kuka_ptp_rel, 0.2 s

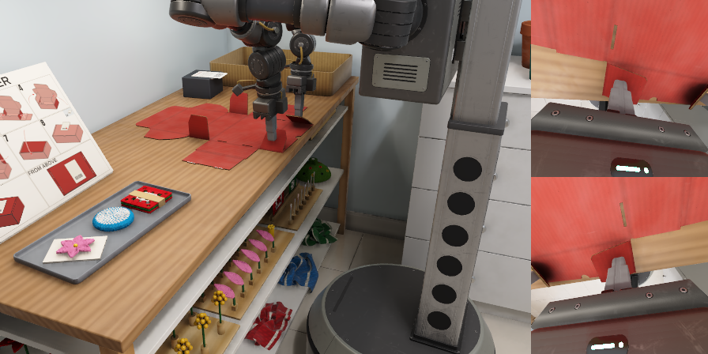R joints 98 16 -118 125 -58 -9 14, 389 -102 796, 0 12 -99, 1 -99 -12, 0. L joints 97 16 -115 125 -60 -10 15, 386 94 796, 0 -13 -99, 1 -99 13, 0. Torso joints 658. Base. Camera -151 1227 1283, 40 -81 -44, -90 -44 -1

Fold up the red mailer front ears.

R: PTP_REL {A1 -1.37, A2 -5.82, A3 -1.59, A4 -3.72, A5 -2.76, A6 0.50, A7 2.70}
L: PTP_REL {A1 -1.26, A2 -5.74, A3 -1.72, A4 -4.07, A5 -2.73, A6 0.96, A7 2.31}
SET_torso({t1 3.1})
